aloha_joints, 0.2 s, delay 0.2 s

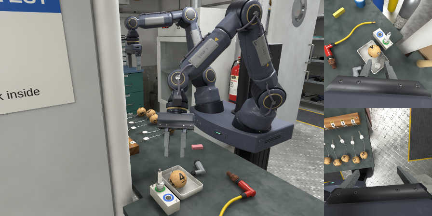R joints -4 6 -17 84 -18 85 -12, 403 -380 1155, 0 0 -100, 0 -100 0, 110. L joints -32 37 -32 99 -43 40 87, 543 250 982, 31 39 -87, 78 -63 0, 36. Torso joints 537. Camera 850 729 1322, -46 -83 -32, -87 49 -2
[-0.560, 0.653, -0.555, 1.731, -0.746, 0.704, 1.523, 0.33, -0.067, 0.108, -0.294, 1.472, -0.311, 1.490, -0.210, 1.00, 0.537]

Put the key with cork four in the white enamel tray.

[-0.606, 0.555, -0.537, 1.686, -0.714, 0.850, 1.449, 0.69, -0.067, 0.110, -0.294, 1.471, -0.310, 1.490, -0.210, 1.00, 0.537]
